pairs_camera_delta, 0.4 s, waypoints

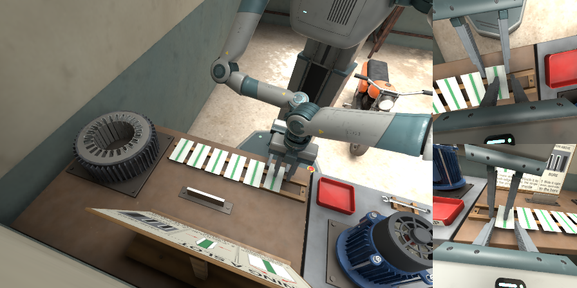R 218 80 779, -36 91 -21, -92 -31 23, 53. L 226 106 748, 2 65 76, 92 29 -26, 32. Base. Camera 670, 2 -63 -77

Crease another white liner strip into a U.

R: position x=+0 y=-8 z=-11 rotation rx=+0.2 ry=+0.3 rz=-0.3 grip=-8 | L: position x=+1 y=+3 z=+3 rotation rx=-0.2 ry=+0.3 rz=-0.3 | base forward=+0 left=+0 turn_left=+0.0
